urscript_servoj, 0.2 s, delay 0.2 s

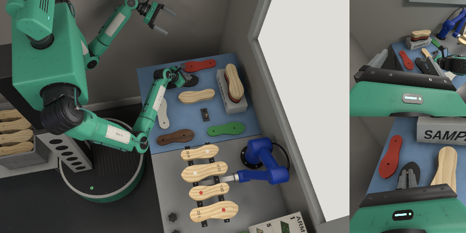R joints 30 5 -65 80 -9 -57 -126, 618 103 52, 71 23 -66, 31 -95 0, 6. L joints 3 2 24 123 52 -80 135, 558 296 274, 78 -49 -39, -55 -84 -3, 110. Torso joints 840. Camera 345 -787 1547, 9 41 -91, 98 -22 0
servoj([0.5274, 0.0815, -1.1289, 1.3986, -0.1524, -0.9886, -2.1909]) # right
rq_move(241) # right
servoj([0.0573, 0.0297, 0.4252, 2.1437, 0.9027, -1.3916, 2.3570]) # left
rq_move(0) # left
set_torso([0.840])

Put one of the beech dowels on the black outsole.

servoj([0.5231, 0.0775, -1.1324, 1.3779, -0.1621, -0.9705, -2.1822]) # right
rq_move(255) # right
